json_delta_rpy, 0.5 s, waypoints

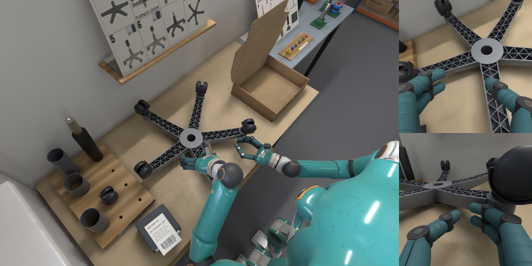R 476 -123 56, 98 18 -13, 18 -98 1, 13, tips 0 -16 146, 12 13 146, -12 15 147. L 541 102 165, 69 -13 -71, -40 -89 -23, 63, tips 0 40 146, 12 -40 147, -12 -40 146. Base. Camera 311 385 943, 31 -41 -86, -73 -68 6

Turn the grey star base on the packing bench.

{"right": {"position": {"x": 83.8, "y": -82.9, "z": 1.5}, "rotation": {"roll": 0.0, "pitch": 0.0, "yaw": 3.0}, "grip": 0.11, "thumb": {"thumb_x": 0.0, "thumb_y": -0.1, "thumb_z": 0.1}, "index": {"index_x": 0.0, "index_y": 2.0, "index_z": 1.0}, "middle": {"middle_x": 0.0, "middle_y": -0.5, "middle_z": -0.6}}, "left": {"position": {"x": 59.7, "y": 132.1, "z": -9.3}, "rotation": {"roll": 6.8, "pitch": -4.8, "yaw": 12.1}, "thumb": {"thumb_x": 0.0, "thumb_y": 0.0, "thumb_z": 0.1}, "index": {"index_x": 0.0, "index_y": -0.1, "index_z": -0.1}, "middle": {"middle_x": 0.0, "middle_y": -0.1, "middle_z": -0.1}}, "base": {"forward": 0.0, "left": -0.1, "turn_left": 0.0}}
